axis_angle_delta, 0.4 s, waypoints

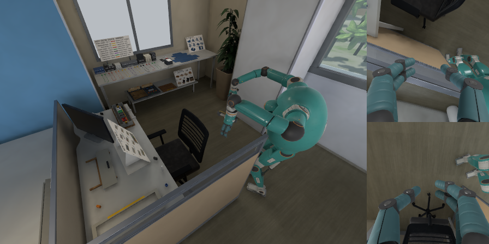R 511 -283 850, -2 -3 -100, -92 38 1, 29, tips 0 -23 145, 12 22 147, -12 22 146. L 369 485 1118, 1 0 -100, -16 -99 0, 51, tips 0 35 146, 12 -33 147, -12 -34 146. Base. Camera 257 1214 1815, 38 -65 -66, -87 -49 -3

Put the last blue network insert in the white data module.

right position: 0.1 0.0 -0.1; rotation: 0.05 0.99 -0.10 0.1; gripper: 2.9; thumb: 0.0 0.0 0.0; index: 0.0 0.0 0.0; middle: 0.0 0.0 0.0
left position: 0.1 -0.1 0.0; gripper: 5.1; thumb: 0.0 0.0 0.0; index: 0.0 0.0 0.0; middle: 0.0 0.0 0.0
base: -8.2 4.6 -2.4
